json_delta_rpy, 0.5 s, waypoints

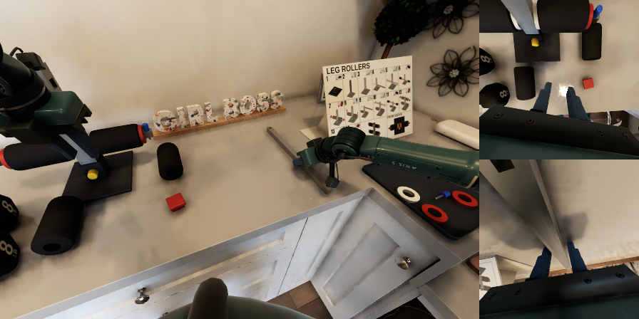R 584 -276 16, 62 15 -77, -25 97 -1, 32. L 446 257 210, 28 0 -96, 0 -100 0, 30. Base. Head -7 40. Camera 113 -10 441, 76 -9 -64, -12 -99 0

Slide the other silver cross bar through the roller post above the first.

{"right": {"position": {"x": -0.2, "y": 0.2, "z": 7.0}, "rotation": {"roll": 0.0, "pitch": 0.0, "yaw": 0.4}, "grip": 0.00}, "left": {"position": {"x": 0.4, "y": -0.3, "z": -0.1}}}
